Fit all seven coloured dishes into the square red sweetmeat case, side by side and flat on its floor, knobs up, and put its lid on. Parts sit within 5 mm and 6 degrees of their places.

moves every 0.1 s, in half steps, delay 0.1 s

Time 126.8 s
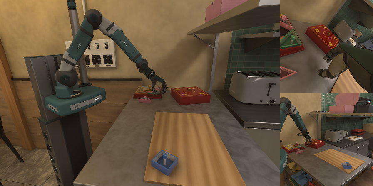C519 R531582483501600505599498517039t515520624i521574625m504574626e441467457

R489500365496524501500
R489500365496524501500
R489500365496524501500
R489500365496524501500
R489498365496524501500
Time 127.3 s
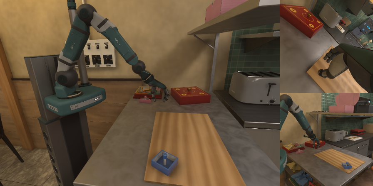C519 R528582453502600502600498497039t515520624i521574625m504574626e438465448

R487498363496524501500
R487500363496526501500
R487500363497526503500
R487500363497524503500
R486500362496524501500
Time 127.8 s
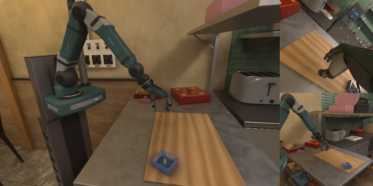C519 R524582419501600500596499474039t515520624i521574625m504574626e437465438

R484500363496524501500
R486500362499524501500
R486500365499524501500
R484500363499524501500
R484500363499524499500
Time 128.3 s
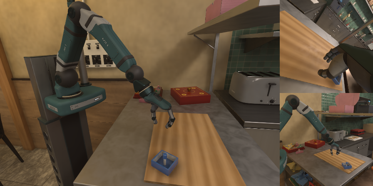C519 R520582381499600499587500451039t515520624i521574625m504574626e439469423

R485500373499522499500
R487502390500518500500
R489504416500514500500
R490504444500508500500
R494502470499504499500
